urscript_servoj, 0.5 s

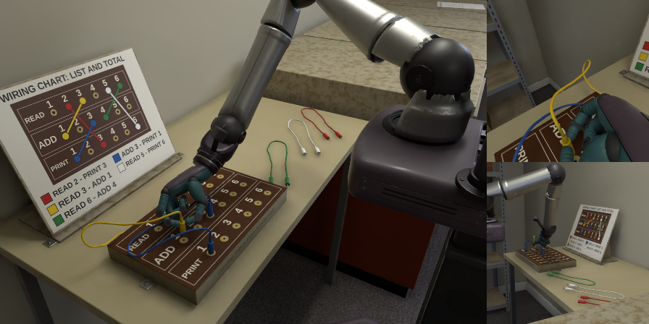R joints 20 72 38 106 -105 -21 76, 426 278 80, -45 55 -70, 78 63 0, 1, tips 17 36 106, 19 58 109, 7 45 63, -10 43 56, -22 42 51. Torso joints 794. Base. Camera 4 734 612, 44 -73 -52, -85 -52 0
servoj([0.3429, 1.2503, 0.6557, 1.8472, -1.8258, -0.3665, 1.3288])
rq_move(253)
set_thumb([0.017, 0.036, 0.106])
set_index([0.019, 0.058, 0.109])
set_middle([0.007, 0.045, 0.063])
set_ring([-0.010, 0.043, 0.056])
set_little([-0.022, 0.042, 0.051])
set_torso([0.794])
set_base([0.000, 0.000, 0.0000])

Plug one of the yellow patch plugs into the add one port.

servoj([0.3382, 1.2799, 0.6258, 1.8153, -1.8576, -0.4290, 1.3628])
rq_move(255)
set_thumb([0.018, 0.044, 0.102])
set_index([0.020, 0.050, 0.104])
set_middle([0.007, 0.044, 0.063])
set_ring([-0.010, 0.043, 0.055])
set_little([-0.021, 0.041, 0.051])
